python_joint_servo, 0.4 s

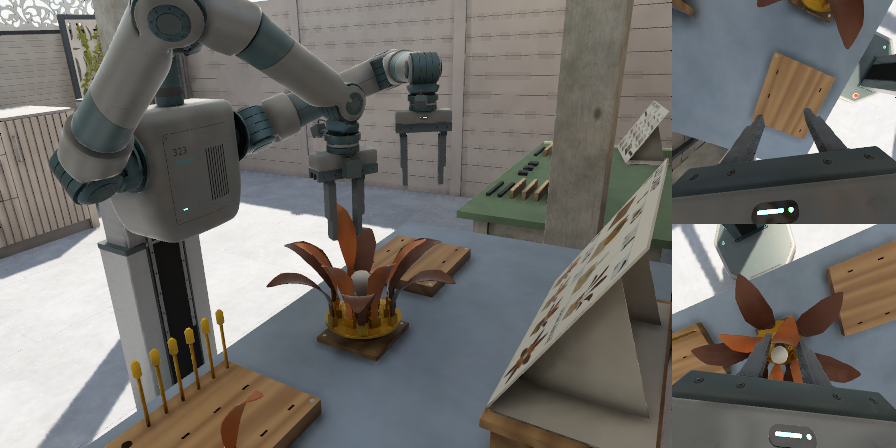R joints 134 4 -127 106 -46 56 102, 499 31 209, -3 1 -100, 50 87 -1, 45. L joints 121 56 -108 112 -72 91 -7, 536 327 246, 0 0 -100, -87 -50 0, 73. Torso joints 665. Base. Camera 1031 -770 578, -53 77 -34, 83 55 -5
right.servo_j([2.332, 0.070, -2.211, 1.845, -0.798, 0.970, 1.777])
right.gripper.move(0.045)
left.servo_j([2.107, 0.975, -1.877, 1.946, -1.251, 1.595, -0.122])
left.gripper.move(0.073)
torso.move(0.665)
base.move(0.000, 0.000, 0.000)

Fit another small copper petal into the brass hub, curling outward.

right.servo_j([2.328, 0.070, -2.215, 1.847, -0.803, 0.966, 1.777])
right.gripper.move(0.035)
